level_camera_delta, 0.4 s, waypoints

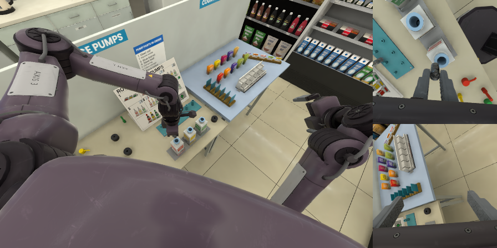R 411 389 261, 20 77 61, 44 49 -75, 110. L -60 593 294, 0 100 1, 6 1 -100, 17. Base. Camera 1581, 0 87 50, 100 0 0

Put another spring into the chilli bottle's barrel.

R500500500 L509504487500505500496
